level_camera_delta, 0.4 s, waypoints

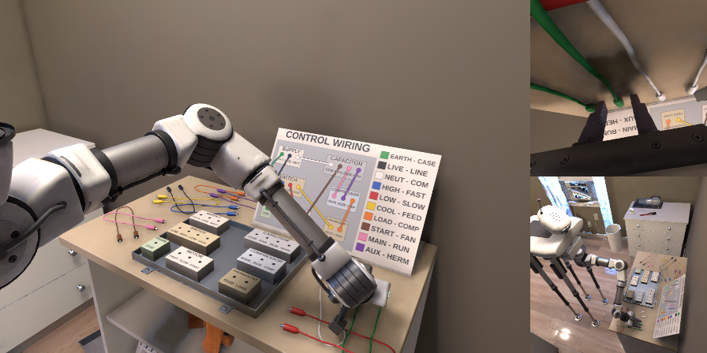R 225 545 654, 35 64 69, -89 0 45, 36. Base. Camera 560, 0 39 92, 100 -1 0

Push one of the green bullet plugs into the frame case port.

R500502500500500500464 B499500500
